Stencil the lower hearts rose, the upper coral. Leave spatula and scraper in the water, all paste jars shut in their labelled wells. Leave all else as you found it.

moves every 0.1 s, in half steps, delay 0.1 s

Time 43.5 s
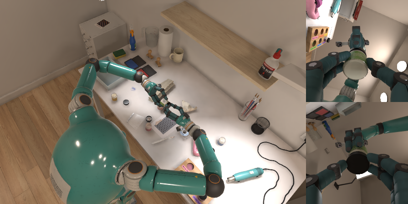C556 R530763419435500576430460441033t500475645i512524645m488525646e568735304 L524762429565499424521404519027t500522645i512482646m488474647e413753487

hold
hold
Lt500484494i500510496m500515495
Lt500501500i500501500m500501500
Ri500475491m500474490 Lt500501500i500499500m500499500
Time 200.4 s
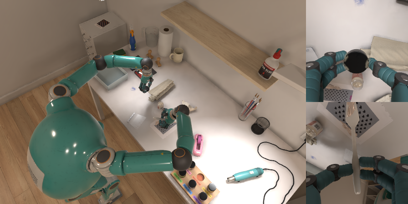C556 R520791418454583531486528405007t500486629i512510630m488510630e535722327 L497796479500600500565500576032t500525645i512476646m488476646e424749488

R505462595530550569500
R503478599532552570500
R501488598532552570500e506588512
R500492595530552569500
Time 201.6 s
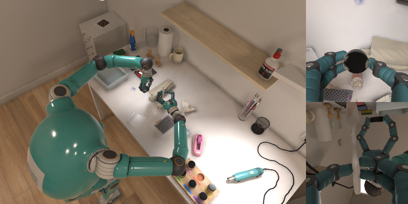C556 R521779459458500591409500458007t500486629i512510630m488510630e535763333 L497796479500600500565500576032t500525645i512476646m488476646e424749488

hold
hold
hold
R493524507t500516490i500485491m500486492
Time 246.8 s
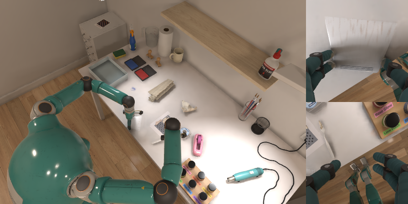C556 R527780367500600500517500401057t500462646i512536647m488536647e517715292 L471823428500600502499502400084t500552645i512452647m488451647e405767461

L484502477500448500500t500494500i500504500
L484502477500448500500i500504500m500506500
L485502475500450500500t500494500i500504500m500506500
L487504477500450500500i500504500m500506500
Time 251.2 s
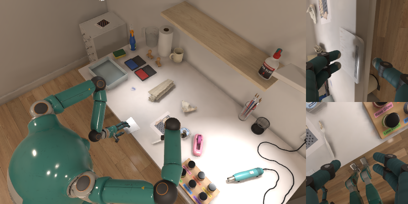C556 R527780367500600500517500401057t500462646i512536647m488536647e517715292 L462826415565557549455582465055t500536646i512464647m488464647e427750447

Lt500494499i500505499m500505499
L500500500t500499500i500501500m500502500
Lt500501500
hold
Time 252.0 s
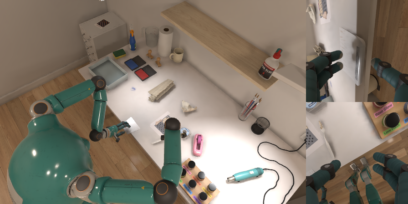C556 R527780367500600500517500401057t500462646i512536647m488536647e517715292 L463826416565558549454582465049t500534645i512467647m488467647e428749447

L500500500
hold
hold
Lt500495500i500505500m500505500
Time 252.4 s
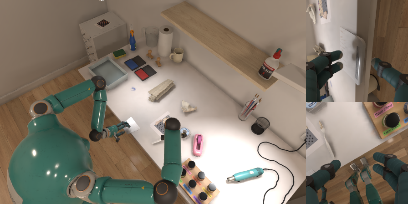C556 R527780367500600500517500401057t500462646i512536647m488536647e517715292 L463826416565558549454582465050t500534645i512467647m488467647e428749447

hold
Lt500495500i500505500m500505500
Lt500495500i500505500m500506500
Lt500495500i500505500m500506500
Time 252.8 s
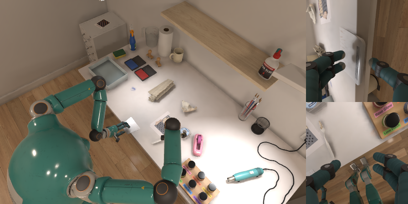C556 R527780367500600500517500401057t500462646i512536647m488536647e517715292 L463826416565558549454582465040t500529645i512472647m488472647e428749447

Lt500495500i500505500m500505500
Lt500495500i500505500m500506500
Lt500495500i500505500m500506500
Lt500495500i500505500m500506500
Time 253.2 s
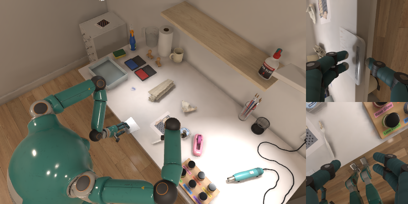C556 R527780367500600500517500401057t500462646i512536647m488536647e517715292 L463826416565558549454582465029t500523645i512477647m488478647e428749447

Lt500495500i500505500m500506500
Lt500495500i500505500m500506500
Lt500495500i500505500m500506500
Lt500495500i500505500m500506500
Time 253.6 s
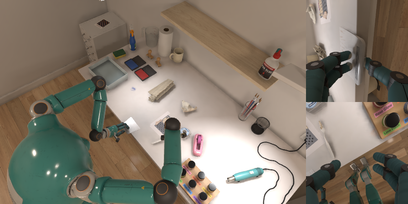C556 R527780367500600500517500401057t500462646i512536647m488536647e517715292 L463826416565558549454582465015t500517645i512484647m488486647e428749447

Lt500495500i500505500m500506500
Lt500495500i500505500m500503500
Lt500501500i500505500m500501499
Li500503500
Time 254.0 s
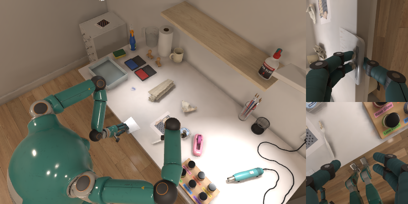C556 R527780367500600500517500401057t500462646i512536647m488536647e517715292 L463826416565558549454582465007t500513646i512489647m488489648e428749447

Lt500487494i500509496m500512495
Lt500475487i500517491m500520491
Lt500468481i500523487m500526487
L500492500e506486495
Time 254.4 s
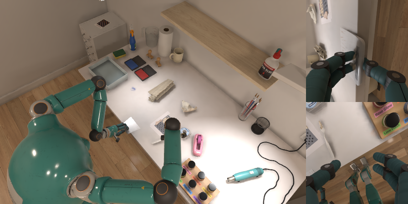C556 R527780367500600500517500401057t500462646i512536647m488536647e517715292 L463826416566557550455582465003t500510645i512490646m488490647e428749446

L500476500t500472482i500524487m500526486e511460491
L503460502t500473483m500527486e507442493
L510446510t500474484m500526486
L522440517
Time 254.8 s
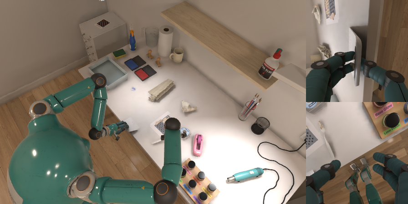C556 R527780367500600500517500401057t500462646i512536647m488536647e517715292 L464821416566557549455582465000t500507643i512491646m488491646e429741445

L533432525500498500500t500477486
L537428530497486501500t500479488i500525486m500527485
L533430530492466502500
L525444524486446503500
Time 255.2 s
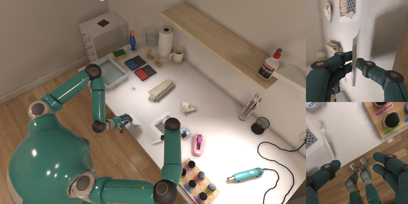C556 R527780367500600500517500401057t500462646i512536647m488536647e517715292 L471804422561558553457581460000t500505642i512490646m488491647e424727448

L513464516479428502500
L505478511476416503500i500526485m500528484e525500471
L500484510476412503500e527486465
L499484509476412503500e520474468
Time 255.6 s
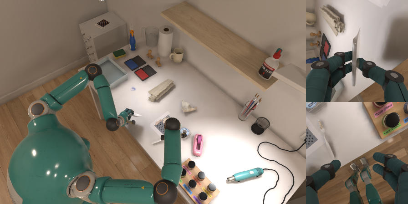C556 R527780367500600500517500401057t500462646i512536647m488536647e517715292 L472797425526569567487571431000t500505642i512490646m488491647e426723446

L498486511476412503500e512484479
L499482512479414502500e507482483
L498488513479420502500t500480489e503492492
L499490512482434502500e502506501
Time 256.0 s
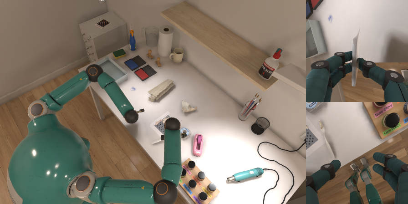C556 R527780367500600500517500401057t500462646i512536647m488536647e517715292 L471794427482581556534558426000t500505642i512490646m488491647e429719440

L499492509486452503500e497510508
L497496505492472502500
L499498502
L500500500500498500500t500480490i500527484
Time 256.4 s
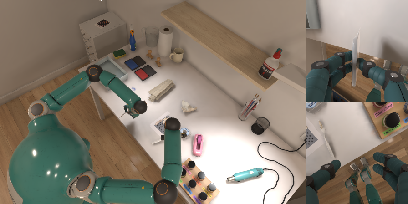C556 R527780367500600500517500401057t500462646i512536647m488536647e517715292 L470792428466585540555552435000t500505642i512490646m488491647e429720441

hold
hold
hold
B501500500
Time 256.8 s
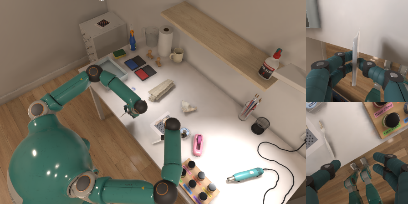C556 R527780367500600500517500401057t500462646i512536647m488536647e517715292 L470792428466585540555552435000t500506642i512490646m488491647e429720441

B505497500
B511491500
B519483500
B527477501
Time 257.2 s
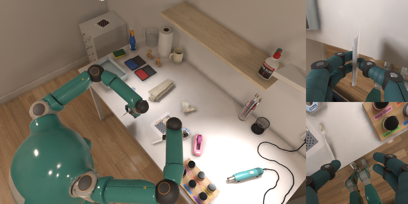C556 R531779367500600500517500401057t500462646i512536647m488536647e520715292 L474792429466585540555552435000t500506642i512490646m488491647e432720441

B533472501
Lt500481490i500527483m500528483 B537469501
L502500501 B540467501
B540467501
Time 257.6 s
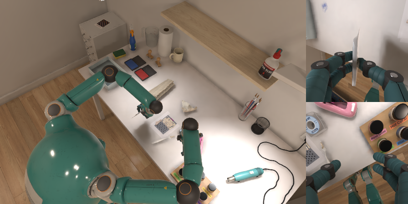C556 R551780367500600500517500401057t500462646i512536647m488536647e538715292 L493792429466585540556552435000t500506642i512490646m488491647e449720441

B539467501
B537469501
B532473500
B526478500
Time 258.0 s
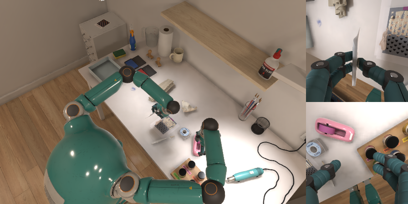C556 R573780367500600500517500402057t500462646i512536647m488536647e560715293 L516793429466585540556553436000t500506642i512490646m488491647e472720441

B519484500
Lt500482491i500528482m500529483 B511491501
hold
hold
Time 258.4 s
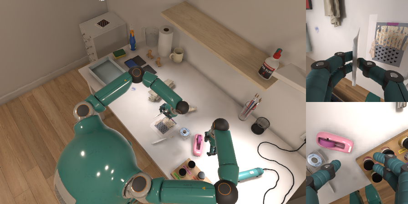C556 R583780367500600500518500402057t500462646i512536647m488536647e572715293 L525793429465585540556553436000t500506643i512491646m488491647e483720441

hold
hold
hold
hold
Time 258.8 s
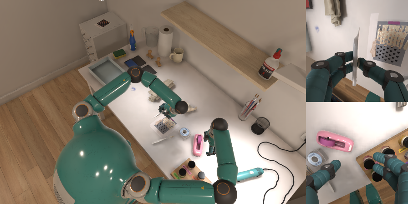C556 R582780367500600500518500402057t500462646i512536647m488536647e572715293 L524792429466585540556552436000t500506643i512491646m488492647e483720441

hold
L484520489
L470542477
L465554473
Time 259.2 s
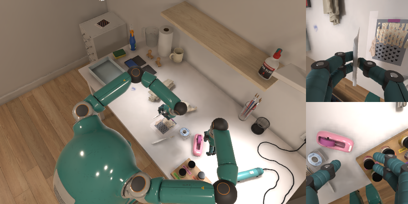C556 R582780367500600500518500402057t500462646i512536647m488536647e572715293 L522796427466585540556553436000t500507643i512491646m488492647e483721441

L467554475498498499500
L476548481
L492540490
L504532491
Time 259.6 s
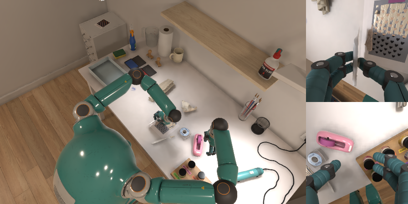C556 R582780367500600500518500402057t500462646i512536647m488536647e572715293 L516806423466585539557552436000t500507643i512491646m488492647e483726442

L508526488
L512522486
L513520485
L514514483
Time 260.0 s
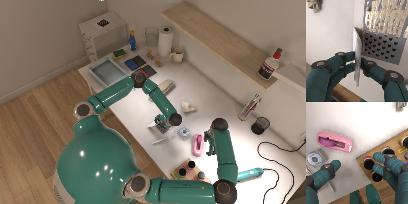C556 R582780367500600500518500402057t500462646i512536647m488536647e572715293 L518812420465585539556552436000t500509645i512493645m488493646e486731440

L516506480t500477487i500524485m500525485
L513502475t500475486i500522486m500523486
L506502470
L505500472
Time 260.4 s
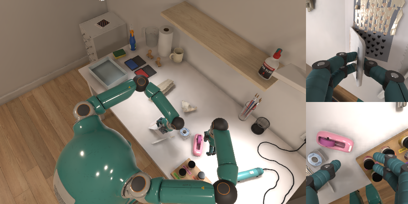C556 R582780367500600500518500402057t500462646i512536647m488536647e572715293 L521813415465585539556552436000t500510645i512495644m488495645e489733436

L509500472
L515502474
L520502475
L520500478t500474485i500521487
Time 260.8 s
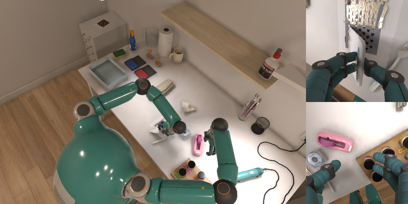C556 R582780367500600500518500402057t500462646i512536647m488536647e572715293 L524814409465585539556552436000t500510645i512495644m488495645e492734432

L520500478
L521502476
L521502476
L520502478
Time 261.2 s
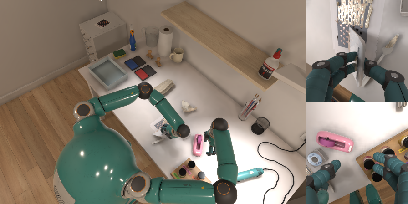C556 R582780367500600500518500402057t500462646i512536647m488536647e572715293 L528814404465585539556552436000t500510645i512495644m488495645e495736426

L520502478
L521500476
L519500476
L516494480
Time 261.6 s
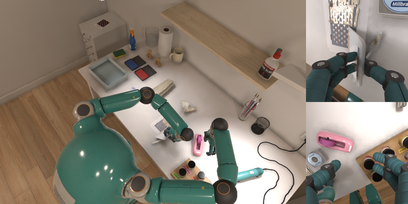C556 R582780367500600500518500402057t500462646i512536647m488536647e572715293 L532814400465585539556552436000t500510645i512495644m488495645e498738419

L513484485i500520488m500522487
L507466493
L502454501
L490450518499500497500
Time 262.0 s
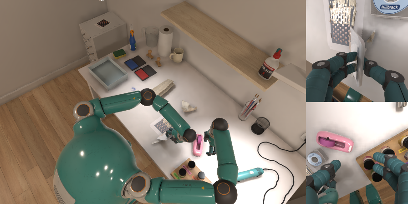C556 R582780367500600500518500402057t500462646i512536647m488536647e572715293 L535809396465585539556552436000t500510645i512495644m488495645e499737416

L480452537497500498500
L465452561493500495500e460446577
L454454578492500494500e443446594
L457462573493500495500t500473484i500520489m500522488
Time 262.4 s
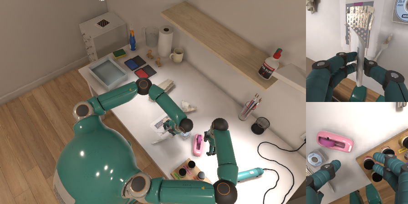C556 R582780367500600500518500402057t500462646i512536647m488536647e572715293 L529798406469588536558548434000t500510645i512495644m488495645e494727426

L469474552495500497500
L485486526
hold
hold
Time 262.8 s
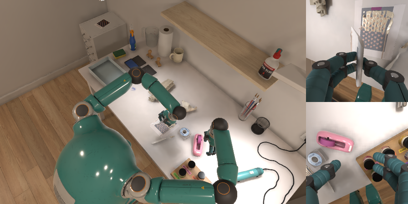C556 R582780367500600500518500402057t500462646i512536647m488536647e572715293 L524793415471590533559544433000t500510645i512494644m488495645e484721439

hold
Ri500501500
Rt500495501i500506501m500506501
Rt500482503i500518503m500518502
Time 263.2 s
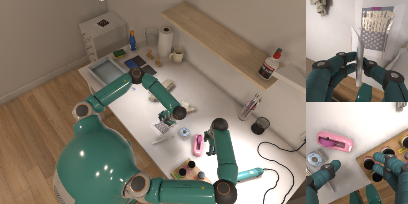C556 R582780367500600500518500402057t500462646i512536647m488536647e572715293 L524793415471589534559545433000t500510645i512494644m488495645e484721439

Rt500472502i500525502m500530501
Rt500470499i500531499m500529499
Rt500479497m500521497
Ri500512497
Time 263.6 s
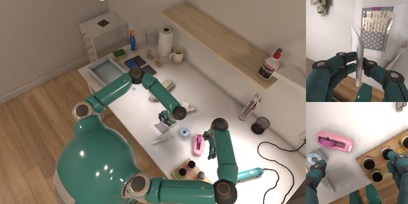C556 R582780367500600500518500402110t500435648i512562649m488564649e572715293 L524793415471589534559545433000t500510645i512494644m488495645e484721439

hold
hold
Rt500504500i500497500m500496500 L486500520498500499500
R496502502t500512500i500488500m500488500 L473498542497500498500
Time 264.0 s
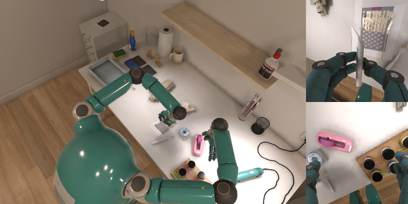C556 R582780367500600500518500402126t500425646i512573647m488574647e572715293 L523793415471590534559545433000t500510645i512494644m488495645e484721439

R481508514500498500500m500488500 L457498565493500495500
R459514528500496500500t500509499i500490499m500489499 L445498581492500494500
R435522542500494500500t500507499i500490499m500489499 L439498589492500494500
R417530554500492500500t500506500i500489500m500489500 L439498592493498495500t500473483i500520489m500521488
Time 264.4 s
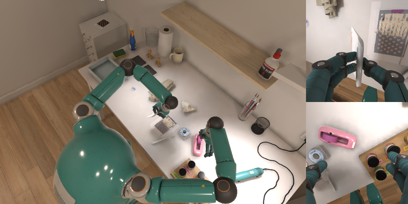C556 R576782371500600500519500402104t500438646i512560647m488559647e572715295 L513793431474592529561539431000t500510645i512494644m488495645e472720452

R410534560500492500500t500506500i500488500m500488500 L439498592495498494500e403492557
R407534562500492500500t500507500i500487497m500487496 L438498591495500494500e397492548
R407536562500490500500t500508500i500488493m500488492e493504585 L439498589493500495500e398496539
R407536562500490500500t500508500i500487486m500486485e488506589 L443500582493500495500e406504530
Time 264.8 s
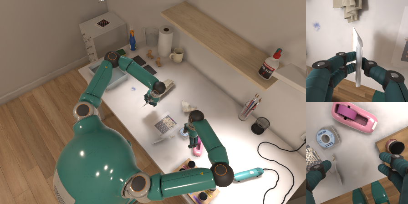C556 R555790384500600500526500403080t500446646i512544645m488543644e573716310 L500793450478594525563533429000t500509645i512494645m488494645e450718465

R410532560502492501500t500509498i500488487m500489488e482506587 L457498565495500497500e423500520
R415530556502492501500t500509494i500489491m500490492 L472500544497500498500
R435524542t500509491i500490497m500490498 L485500521
R455518530500496500500t500510487i500494499m500494499
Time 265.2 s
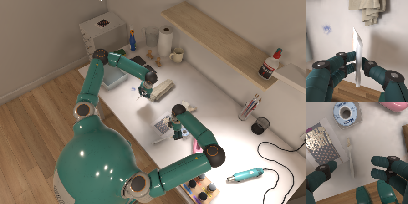C556 R536797397500600500532500405054t500458642i512529631m488528631e569718329 L492793463481596521564529428000t500509645i512494645m488494645e434719469

R478508514t500511489i500495500m500495500
R492502504t500510493
R500500500t500507497
Rt500506500
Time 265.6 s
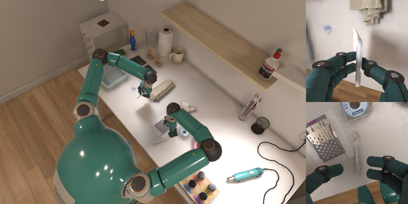C556 R532798399500600500533500406035t500471629i512523631m488522631e567719336 L491793463481596521563529428000t500509645i512494645m488494645e433719469

Rt500505500
R498504499
R486520495
R472544491500498500500
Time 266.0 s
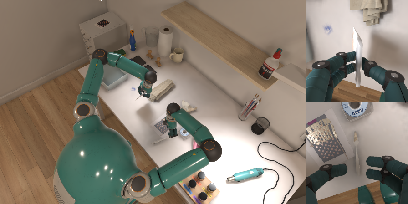C556 R532799399500600500533500406029t500476629i512522631m488522631e567720336 L491793463481596522563529428000t500509645i512494645m488494645e433719469

R456568487
R446586483
R451584483
R462574488502498501500e491538528
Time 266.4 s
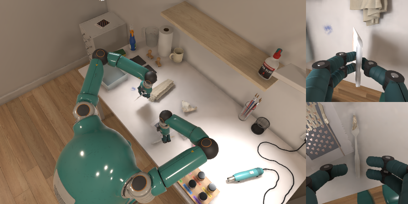C556 R522815396500600500534499406028t500477629i512522631m488522631e566727341 L491793463481596522563529428000t500509645i512494645m488494645e433719469

R480560494
R494548498500500500500
R500534500
R500520500
